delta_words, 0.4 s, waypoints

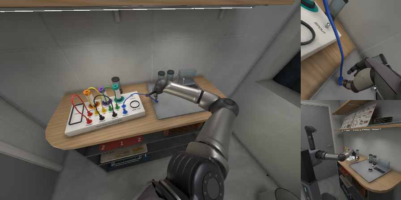R 36 497 530, 7 100 1, -24 1 97, 9, tips 13 24 104, 13 55 105, 5 36 62, -8 34 55. Base. Head -43 45. Camera 1411, 0 70 71, 100 0 0

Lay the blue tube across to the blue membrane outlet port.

R left 7 down 19 near 3 cw 1 open 1t501499500i500500500m500500500r500500499 B500500500
